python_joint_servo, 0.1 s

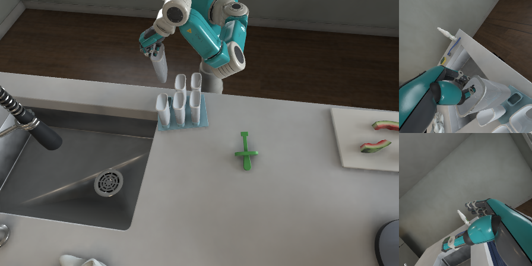R joints 152 18 -116 132 -134 112 28, 346 -55 309, 96 26 13, 24 -96 14, 63, tips 10 -8 81, 14 69 82, 3 70 83, -8 70 80, -19 69 68. L joints 96 47 -39 91 89 -105 4, 358 170 227, 1 0 -100, -76 65 0, 0, tips 11 -27 81, 16 -36 82, 4 -36 82, -6 -27 39, -14 -27 36. Torso joints 390. Camera 570 666 695, -30 -41 -86, -80 61 -1
right.servo_j([2.650, 0.320, -2.018, 2.297, -2.341, 1.950, 0.486])
right.gripper.move(0.063)
right.move_thumb(0.010, -0.008, 0.081)
right.move_index(0.014, 0.069, 0.082)
right.move_middle(0.003, 0.070, 0.083)
right.move_ring(-0.008, 0.070, 0.080)
right.move_little(-0.019, 0.069, 0.068)
left.servo_j([1.670, 0.813, -0.675, 1.594, 1.553, -1.840, 0.064])
left.gripper.move(0.000)
left.move_thumb(0.011, -0.027, 0.081)
left.move_index(0.016, -0.036, 0.082)
left.move_middle(0.004, -0.036, 0.082)
left.move_ring(-0.006, -0.027, 0.039)
left.move_little(-0.014, -0.027, 0.036)
torso.move(0.390)

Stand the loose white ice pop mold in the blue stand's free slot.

right.servo_j([2.654, 0.322, -2.015, 2.295, -2.338, 1.947, 0.481])
left.servo_j([1.666, 0.872, -0.724, 1.678, 1.553, -1.776, 0.074])
left.move_thumb(0.012, -0.032, 0.079)
left.move_index(0.015, -0.034, 0.082)
left.move_middle(0.004, -0.035, 0.081)
torso.move(0.389)
